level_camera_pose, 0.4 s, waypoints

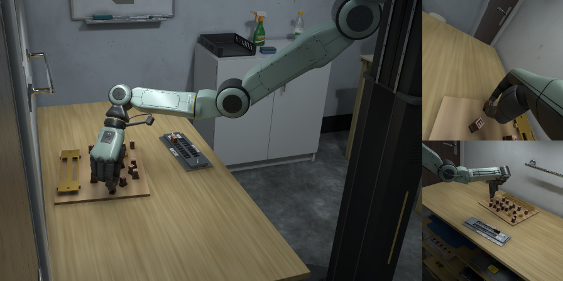R -266 729 1193, -1 100 -6, -24 -6 -97, 1, tips 20 42 148, 21 71 149, 8 53 87, -13 48 77. Base. Camera 774, 2 43 90, 100 -4 0
R433682548499600494476494403001t500500500i500500500m500500500r500500500 B500500500

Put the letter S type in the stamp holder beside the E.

R437673555495600493468492406000t501508498i501494498m500500494r500500495
